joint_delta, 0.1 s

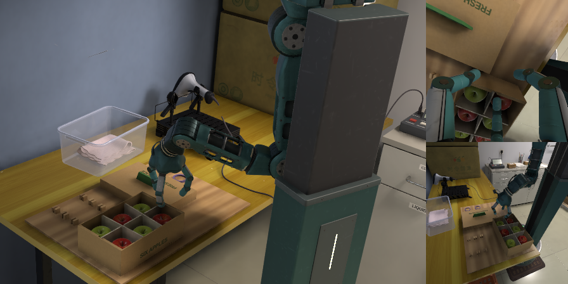R joints -58 -11 121 -33 -81 -141, 288 188 842, 8 -9 -99, -97 -22 -5, 70, tips 0 -43 153, 38 22 153, -37 21 153. Torso joints 712. Base. Camera -961 928 1714, 74 -52 -44, -54 -84 9

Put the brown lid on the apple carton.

R497492466491536527499t500500500i500500500m500500500 B500500500
